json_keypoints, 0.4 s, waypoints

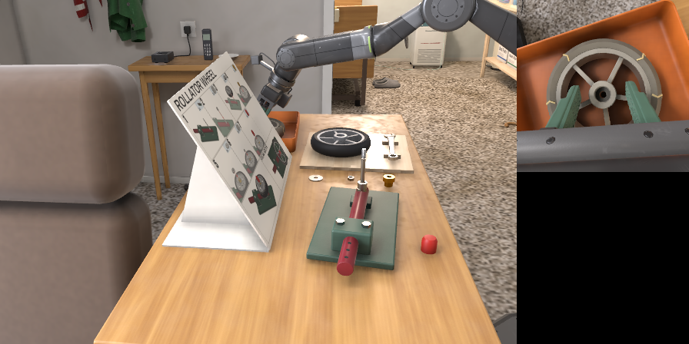R 779 -471 48, 45 -24 -86, -48 -87 0, 54. Camera 952 790 457, -12 -91 -41, -99 15 -4
{"arm": {"points": [726.0, -442.4, 151.5, 797.3, -439.0, 48.3, 761.5, -503.8, 47.9]}}

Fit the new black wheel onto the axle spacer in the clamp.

{"arm": {"points": [717.9, -436.5, 183.4, 789.3, -433.0, 80.2, 753.4, -497.8, 79.7]}}
